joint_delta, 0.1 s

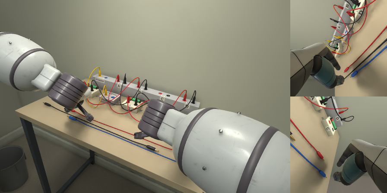R joints 150 60 -116 126 41 -94 58, 711 -369 77, 6 -63 -77, 99 -5 13, 9, tips 21 37 153, 23 79 155, 9 55 92. L joints 149 33 -114 123 55 -108 81, 697 173 80, 4 63 -77, -98 -12 -16, 10, tips 22 -37 153, 23 -79 155, 8 -55 93. Torso joints 286. Base. Camera 260 -314 483, 82 30 -48, 40 -91 11

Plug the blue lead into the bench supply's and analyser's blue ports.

R484487475510467475517501t500500500i499501500m500500500 L482487476500479504489501t500501501i500500500m500500500 B500500500
